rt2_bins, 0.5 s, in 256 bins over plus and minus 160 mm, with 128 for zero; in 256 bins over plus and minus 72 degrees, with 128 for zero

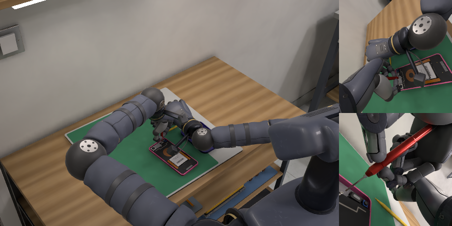R 718 37 835, 77 -5 -64, 62 31 72, 0, tips 35 65 102, 21 42 64, 5 40 64, -10 38 59, -22 38 55. L 593 112 847, -6 23 -97, -61 76 22, 0, tips 18 -36 106, 18 -57 108, 6 -45 63, -10 -43 56, -22 -42 51. Base. Camera -283 470 1796, 69 -31 -66, -39 -92 2

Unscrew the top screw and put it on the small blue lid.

0 128 128 128 128 128 128 255 128 128 128 128 128 128 128 128 128 128 128 128 128 128 128 130 126 127 128 128 48 255 128 128 128 128 128 128 128 128 128 128 128 128 128 128 128 128 128 128
